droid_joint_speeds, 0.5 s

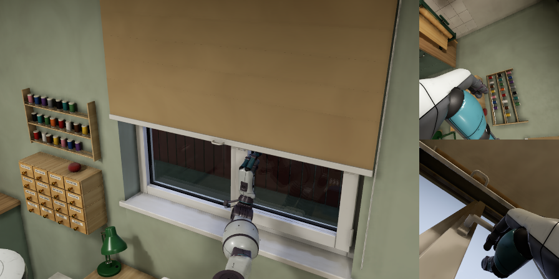R joints 109 86 -88 67 -76 -60 148, 645 -959 1557, 64 -66 40, -28 28 92, 22, tips 21 41 154, 30 76 155, 2 91 159. L joints 85 36 2 98 69 -81 104, 746 322 1649, 37 -92 12, -90 -32 31, 119, tips 21 13 152, 30 -130 154, 6 -130 154. Torso joints 522. Camera -1013 -367 2363, 90 -21 -37, -23 -97 -1

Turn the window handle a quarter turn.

[-0.03, 0.00, -0.01, 0.00, 0.01, -0.01, 0.01, 0.82, 0.000, 0.000, 0.000, 0.000, -0.003, 0.000, 0.009, -0.033, -0.001, 0.01, 0.00, -0.01, 0.00, -0.01, 0.00, 0.00, 0.00, 0.000, 0.000, 0.000, 0.000, 0.000, 0.000, 0.000, 0.000, 0.000, -0.002]
